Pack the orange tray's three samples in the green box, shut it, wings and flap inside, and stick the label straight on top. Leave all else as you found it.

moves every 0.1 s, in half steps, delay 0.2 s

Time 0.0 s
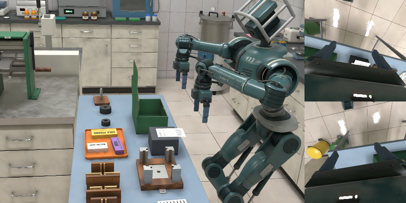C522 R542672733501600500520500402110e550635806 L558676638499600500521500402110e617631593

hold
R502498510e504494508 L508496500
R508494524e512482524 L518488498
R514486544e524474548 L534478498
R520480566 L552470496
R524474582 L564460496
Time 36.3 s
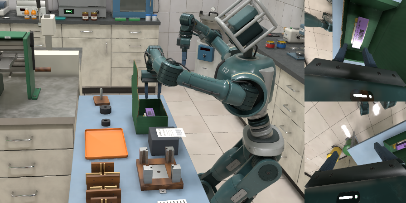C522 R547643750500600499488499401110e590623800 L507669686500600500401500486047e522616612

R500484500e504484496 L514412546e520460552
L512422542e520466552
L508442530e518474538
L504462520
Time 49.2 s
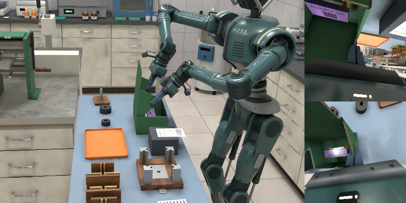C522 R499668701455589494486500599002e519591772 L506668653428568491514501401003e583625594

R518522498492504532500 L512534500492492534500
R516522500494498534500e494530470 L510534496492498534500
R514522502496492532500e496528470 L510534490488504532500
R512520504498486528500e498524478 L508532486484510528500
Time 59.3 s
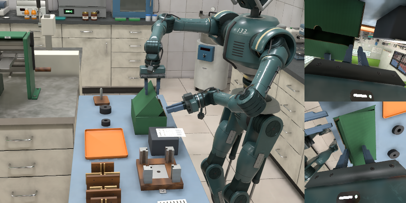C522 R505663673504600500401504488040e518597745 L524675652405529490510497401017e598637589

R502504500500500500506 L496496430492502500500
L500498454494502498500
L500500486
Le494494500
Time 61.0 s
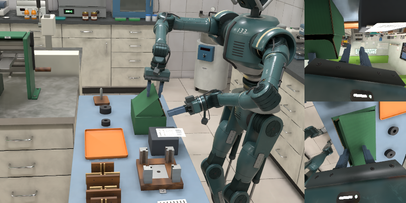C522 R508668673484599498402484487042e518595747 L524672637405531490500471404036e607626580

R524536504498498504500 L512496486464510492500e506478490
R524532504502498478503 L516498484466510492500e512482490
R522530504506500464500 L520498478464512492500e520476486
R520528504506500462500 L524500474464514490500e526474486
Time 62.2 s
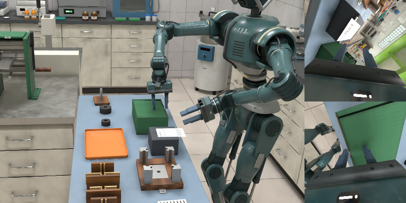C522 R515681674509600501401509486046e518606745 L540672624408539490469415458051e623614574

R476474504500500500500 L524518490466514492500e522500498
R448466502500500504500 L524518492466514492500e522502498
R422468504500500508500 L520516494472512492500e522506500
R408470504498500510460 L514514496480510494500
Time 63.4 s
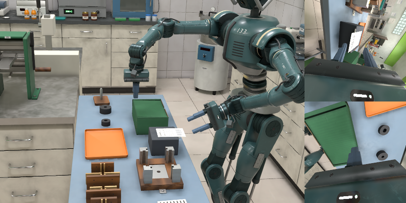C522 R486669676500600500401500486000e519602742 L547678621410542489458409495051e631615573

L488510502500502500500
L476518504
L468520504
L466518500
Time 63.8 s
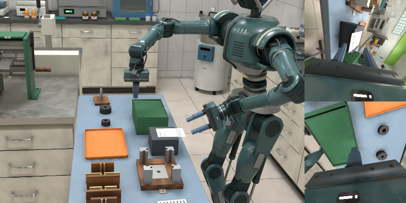C522 R486669676500600500401500486000e519602742 L544680621410542490458409495051e628616574

L468514498
L472512498
L484508498
hold
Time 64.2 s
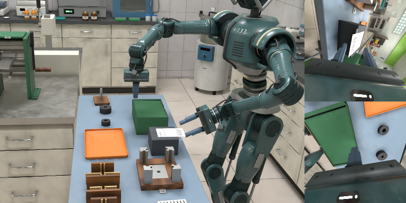C522 R486669676500600500401500486000e519602742 L537683621410542490458409495051e622619575

L500500500
L500500500500500500460
L500500500500500500460
L500500500500500500460
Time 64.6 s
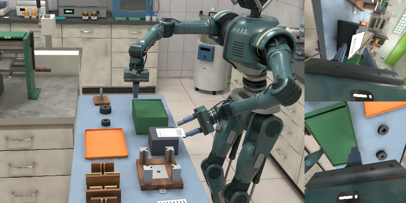C522 R486669676500600500401500486000e519602742 L537683621410542490458409495046e621619575

L500500500500500500463
hold
hold
hold
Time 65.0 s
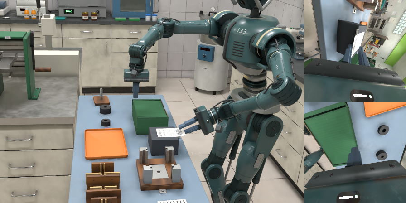C522 R486669676500600500401500486000e519602742 L537683621410542490458409495011e621619575

hold
hold
hold
hold
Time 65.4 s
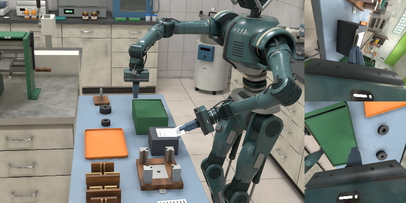C522 R486669676500600500401500486000e519602742 L536683621410542490459409495000e621619575

L502486500
L502470500
L502458500
L500454502e512476494
L494446506e506472494
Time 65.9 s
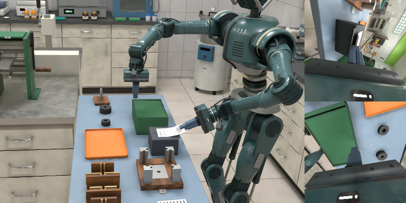C522 R486669676500600500401500486000e519602742 L537679621410542490458409495000e624616574

L486444516
L468452542500498500500
L448466570
L440476588e376514536
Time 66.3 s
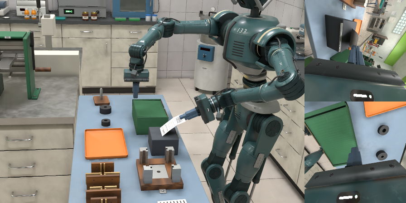C522 R486669676500600500401500486000e519601742 L535668623410542489458409495000e620613574

L444482594500498500500e372514548
L450486596
L454490598
L458496600e402524578
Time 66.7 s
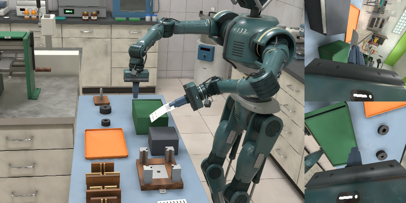C522 R486669676500600500401500486000e519602742 L523663642410542488459409494000e594617584

L460502602500498500500e410524584
L464506596e426526584
L470510584e444524576
L478508562e462516558
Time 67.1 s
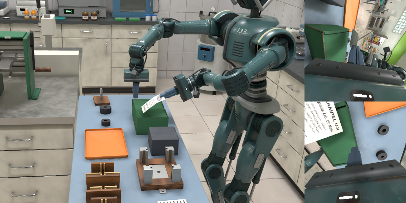C522 R486669676500600500401500486000e519601742 L513662663410542487459409494000e575622601

L486506542
L494502520
L498502506
L500500500
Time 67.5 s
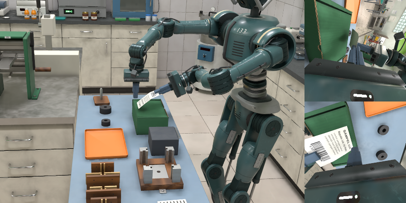C522 R486669676500600500401500486000e519601742 L509664676410542487459409494000e569625610

hold
L500502502
L500512508
R502502500 L500524516
R510512498 L508534514
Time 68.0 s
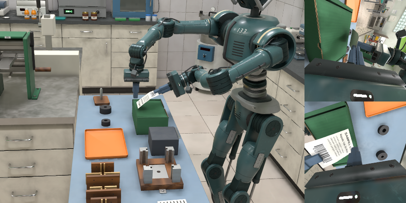C522 R486669676500600500401500486000e519601742 L509665676410542487459409494000e569626611

R518524496 L516540508
R526532492 L518540502
R528534492500498500500 L514538502
R526532494 L510534502
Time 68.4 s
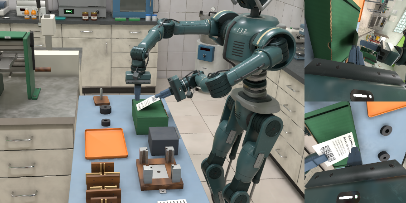C522 R490674675500600500401500487000e519603742 L511673679410542487459409494000e570631613

R520526496 L506524502e500508504
R512516496 L504514500
hold
hold
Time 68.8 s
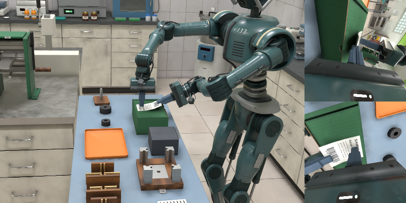C522 R494679674500600500401500486000e519606742 L513679679410542487459409494000e570633614

hold
R500502500
R500506500
R500510500
R500510500
R500510500
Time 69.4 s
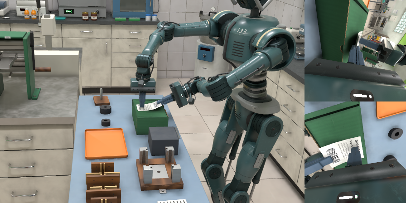C522 R494680674500600500401500486000e519607742 L513679679410542487459409494000e570633614

R498510500
R498512502
R498516502
R498502500 L498502500500500500500
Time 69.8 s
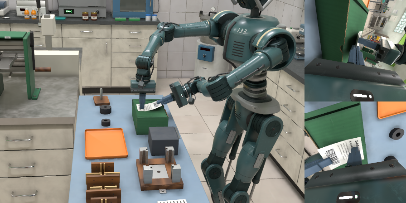C522 R494681674500600500401500486000e519607742 L513678679410542488459409494000e570633614

hold
hold
L500498500
hold
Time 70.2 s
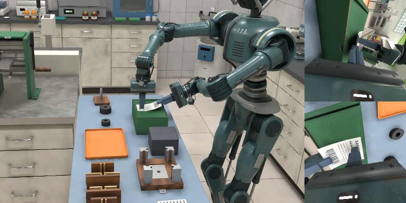C522 R494681674500600500401500486000e519607741 L513679679410542488459409494000e570633614

hold
R502506502 L500498500
R502510502 L500494500500500500512
R502510502500500498500 L500494500
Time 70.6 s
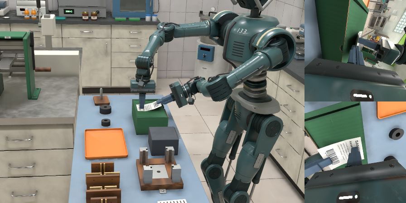C522 R494681674500600500401500486000e519607742 L513678679410542488459409494000e570633614

L502496500
hold
L500498500
L510494500
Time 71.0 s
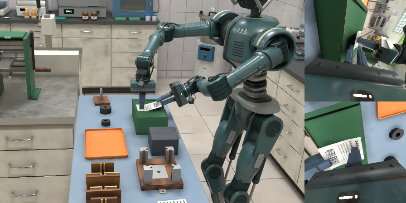C522 R494681674500600500401500486000e519607742 L513677679410542488459409494012e570633614

L522490502
R502498502 L532486500
R506486502 L538484492
R526482504 L542486470
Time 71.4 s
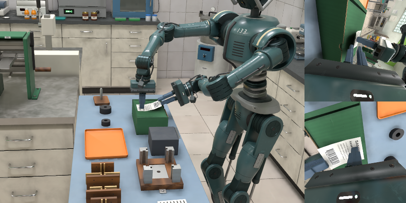C522 R494681674500600500401500486000e519607742 L516676679410542488459409494012e571633613

R546490506 L544488450500500500540e526484450
R546504506 L542490442500500500540e530478446
R532512504 L536492446500500500540
R516518502 L526496460500500500534
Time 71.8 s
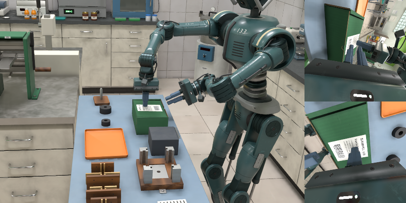C522 R501679675500600500401500486000e518605745 L526672672410542488459409493022e576630604

R504522502 L518496474
R500514500 L510498486
R500512500500500500500
hold
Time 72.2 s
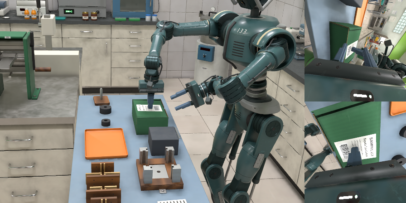C522 R503681675500600500401500486000e518606745 L531671664410542488459409493058e581628598

R500508500
R500498500
R504486502
R526482504
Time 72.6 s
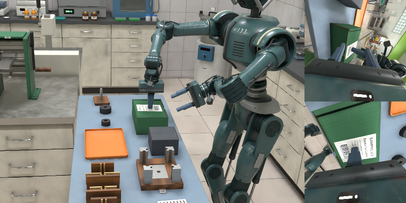C522 R503681675500600500401500486000e518606746 L531671664410542488459409493060e581629598

R546488506
R544502506
R530512504
R516520502
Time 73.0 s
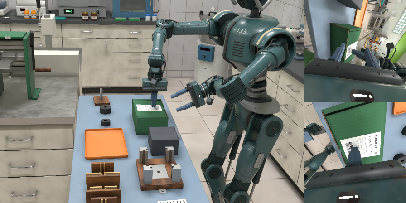C522 R510679676500600500401500486000e518604748 L531671664410542488459409493060e581628598

R506522502
R500514500
hold
hold
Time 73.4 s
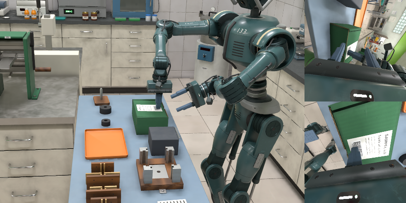C522 R513682676499600500401499486000e518605748 L531671664410542488459409493060e581628598

hold
hold
L498500498
L496502498
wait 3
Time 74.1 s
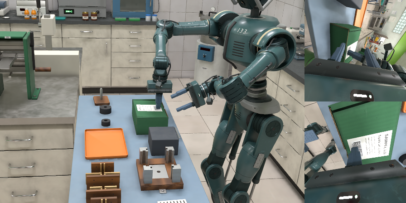C522 R513682676500600500401500486000e518605748 L531671664410542488459409494060e581628598

R500496500 L500494490
R498480502 L502486478
R496454512 L504476466
R496436526 L508470458
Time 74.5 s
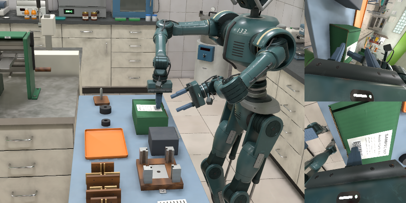C522 R513680677500600500401500486000e518604748 L531670661410542488459409493060e582627595

R494428544 L508470454e534460460
R492430556500500500540 L506472456
R490436556500500500540 L504476464
R492444550500500498540 L504484476
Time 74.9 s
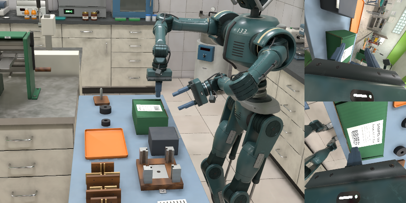C522 R512666685499600500401499486000e517596759 L532664652410542488459409493060e590619587

R494458536500500498540 L502492488
R496474524502500500540 L500498496
R498488512502500500536
hold
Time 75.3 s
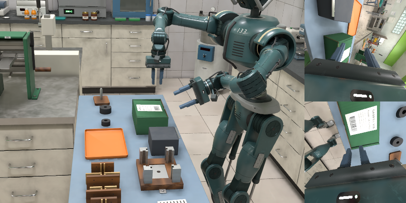C522 R510656694500600500401500486033e518592768 L533661649410542488459409494060e593617584

R500500500
hold
hold
hold
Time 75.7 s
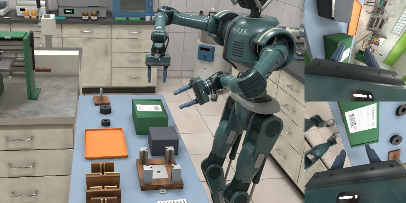C522 R510656694500600500401500486060e518591768 L533662649410542488459409494060e593617584

hold
hold
hold
hold
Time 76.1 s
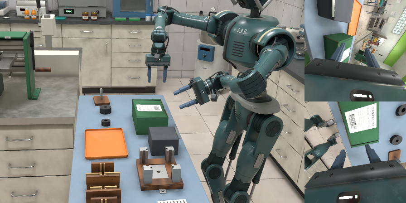C522 R510656694500600500401500486060e518591768 L533662649410542488459409494060e593617584

hold
hold
hold
hold
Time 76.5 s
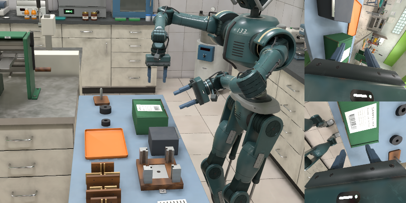C522 R510656694500600500401500486060e518591768 L533662649410542488459409494060e593617584

done
